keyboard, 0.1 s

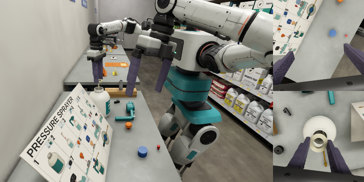R -195 311 823, 1 100 1, -23 1 -97, 42. L 42 208 475, -17 98 -3, 75 15 65, 128. Base. Camera 536, 3 41 91, 100 -6 0

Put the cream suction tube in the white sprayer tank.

R> d1 f2 x2
